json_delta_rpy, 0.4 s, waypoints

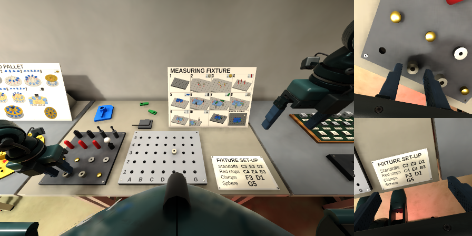R 332 -306 243, 0 0 -100, 0 -100 0, 110. L 283 412 49, 0 -1 -100, 26 -97 1, 36. Base. Head 0 44. Camera 112 0 479, 72 0 -69, 0 -100 0

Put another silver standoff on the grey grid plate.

{"right": {"position": {"x": 0.1, "y": 0.2, "z": 0.0}}, "left": {"position": {"x": -0.2, "y": 0.0, "z": -20.6}, "rotation": {"roll": 0.1, "pitch": 0.0, "yaw": 0.1}}}
